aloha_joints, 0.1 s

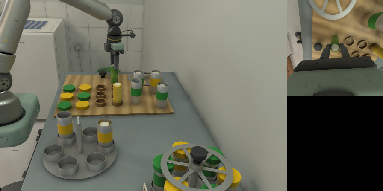R joints -49 24 -32 98 14 63 -8, 502 203 953, 0 0 -100, 34 -94 0, 34. Torso joints 423. Base. Camera 466 -972 1414, 14 87 -47, 99 -13 5
[-0.847, 0.413, -0.559, 1.704, 0.244, 1.096, -0.135, 0.31, 0.423, 0.000, 0.000, 0.000]

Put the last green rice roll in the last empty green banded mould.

[-0.847, 0.413, -0.559, 1.704, 0.243, 1.097, -0.134, 0.27, 0.423, 0.000, 0.000, 0.000]
